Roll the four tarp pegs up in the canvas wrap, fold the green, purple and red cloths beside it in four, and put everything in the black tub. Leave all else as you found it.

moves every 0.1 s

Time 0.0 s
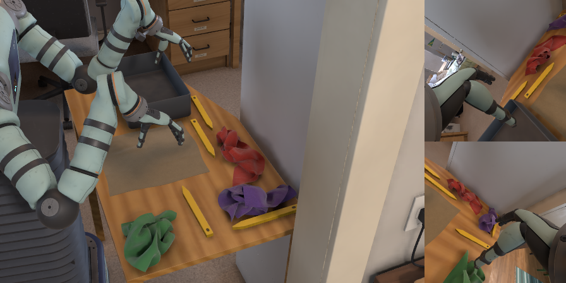C539 R471711512500600500598500520081t513490603i518589604m503590605e419711456 L474709610500600500402500480081t513510603i518411604m503410605e406722604

R499498501 L499499501m500501500
R501505500500499500500t500503501i500498501m500499500 L502505498t500497501i500502501e500503509
R506514499500498500500t500510503i500494502m500496501 L506514494500499500500t500490503i500506502m500503501e499508522
R509520499500498500500t500501500i500497501m500499500 L509521492500497500500t500499500i500503501m500501500e499509530
R510521499500497500500t500512502i500492502m500494500 L511523491t500488502i500508502m500506500e499507531
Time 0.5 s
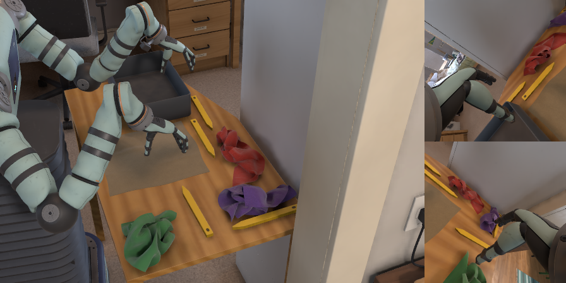C539 R474717512499600500597501522078t513495605i518585606m503587606e416718460 L477715607500600501403500478078t513505605i518415606m503413606e405725612

R510521499499497499500t500501500i500500499m500499500 L511523491499498499500t500499500i500500499m500501500e500503531
R509521499499497499500i500500499 L510523491499498499500t500499500i500500499e501500530
R509521499500497499500t500507501i500499500m500498500 L509522491499498500500t500491501i500501500m500503500e503497528
R510521499500497499500t500499499i500505498m500498499 L510522491499498500500t500501499i500495498m500502499e505494526
R510522499500497500500t500501499i500504498m500496499 L511523491499498500500t500500499i500496498m500504499e506491523
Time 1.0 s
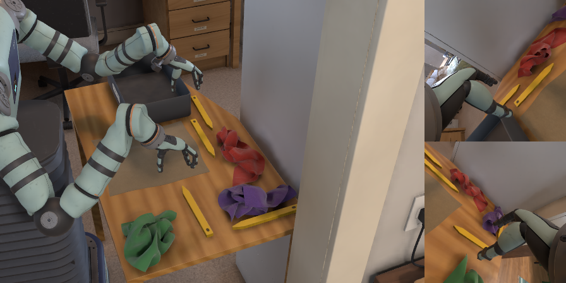C539 R480731511500600500596500529068t513500605i517579607m503583605e411729466 L484730601500600501404500474067t513499605i517421607m504417605e406725626

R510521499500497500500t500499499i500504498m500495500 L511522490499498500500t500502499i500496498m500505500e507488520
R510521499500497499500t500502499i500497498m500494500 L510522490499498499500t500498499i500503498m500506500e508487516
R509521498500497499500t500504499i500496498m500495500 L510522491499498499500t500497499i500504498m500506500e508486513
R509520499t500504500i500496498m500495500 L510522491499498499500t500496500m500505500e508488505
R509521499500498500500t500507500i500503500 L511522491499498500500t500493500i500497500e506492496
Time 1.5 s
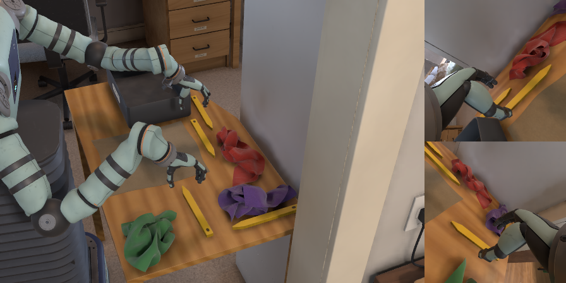C539 R486744510500600500594500534059t513504604i517575605m504576605e408733469 L490743595500600500405500469059t513496604i517425605m504425605e410718633

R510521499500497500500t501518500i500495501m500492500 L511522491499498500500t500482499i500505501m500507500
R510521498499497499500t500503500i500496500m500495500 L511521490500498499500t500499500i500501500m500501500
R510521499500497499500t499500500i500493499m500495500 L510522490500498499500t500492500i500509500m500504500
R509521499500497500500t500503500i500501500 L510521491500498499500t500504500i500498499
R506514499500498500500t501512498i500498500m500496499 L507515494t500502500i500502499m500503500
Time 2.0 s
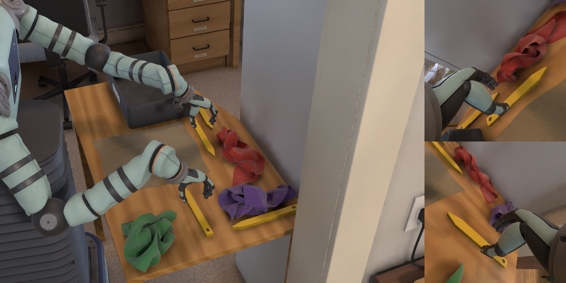C539 R492756509499600500592501539044t513513605i517572606m504569605e407735472 L497756590500600501406500466046t513488604i517428606m504430605e413716626

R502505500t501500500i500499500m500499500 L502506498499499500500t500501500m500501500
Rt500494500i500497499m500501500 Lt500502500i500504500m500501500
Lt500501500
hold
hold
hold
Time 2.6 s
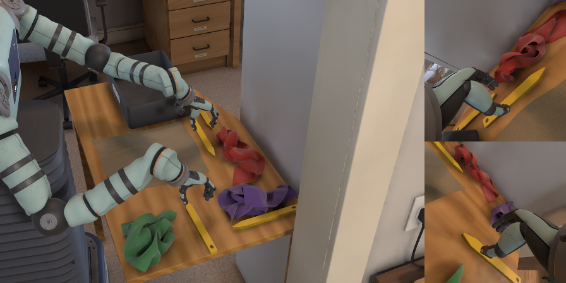C539 R493757509500600500592500539045t513510604i517569605m504569605e407735472 L497757590500600500406500465046t513490604i517432605m504431605e413716625

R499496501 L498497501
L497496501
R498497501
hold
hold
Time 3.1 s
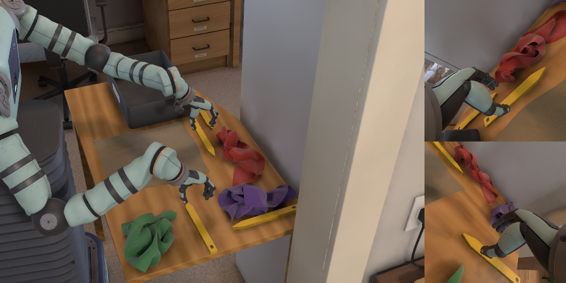C539 R493756509500600500592500539046t513510604i517569605m504569605e407735472 L497756590500600500406500465046t513490604i517432605m504431605e413716625

R501500487t500501500 L499501500t500499500
R503502475t500502500i500498500m500498500 L499504500t500498500i500502500m500502500
R504503473t500505500i500497500m500499500 L498505500t500495500i500503500
R503504477t500502500m500498500 L498506500t500498500i500502500
R502505484t500503500i500498500 L499507501t500496500i500502500m500501500
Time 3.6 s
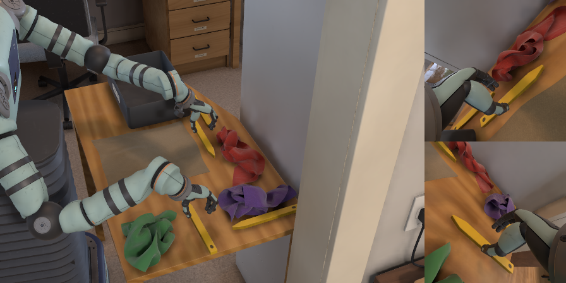C539 R494759498500600500592500539041t513513604i517566605m504568605e406733467 L497759589500600500406500465041t513487604i517434605m504433605e412717624

R501507490t500508499i500495500m500497500 L499507501t500492499i500506499m500503499
R500509496t500501500i501500500m500500501 L498509501t500499500i500501500m500501500
R499511499t500504500i500497500m500498500 L498510501t500502500m500501500
R498510500t500496500i500501500 L498509500
R498508501t500497500 L499507500
